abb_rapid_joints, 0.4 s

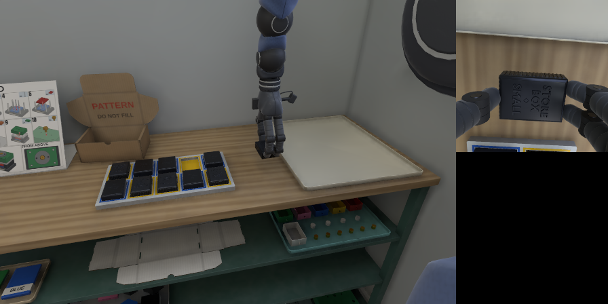R joints 7 135 -94 125 -5 10 -1, 46 -793 90, -1 0 -100, 4 100 0, 72, tips 0 -47 176, 15 47 178, -15 47 178. Torso joints 736. Base. Camera 337 -80 498, -20 -85 -49, -97 24 -2
MoveAbsJ [7.4,135.4,-93.7,124.8,-5.3,10.0,-1.0], vmax, fine, tool0;
g_MoveTo 71.7;
Set_thumb [0.0,-47.2,176.2];
Set_index [15.2,47.0,178.1];
Set_middle [-15.2,46.9,178.1];
Set_torso [735.6];
Set_base [0.0,0.0,0.0];

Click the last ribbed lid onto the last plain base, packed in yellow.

MoveAbsJ [4.2,131.9,-78.2,119.4,-13.3,13.0,7.4], vmax, fine, tool0;
g_MoveTo 56.9;
Set_thumb [0.0,-20.0,170.5];
Set_index [15.2,25.2,174.9];
Set_middle [-15.2,25.2,174.9];
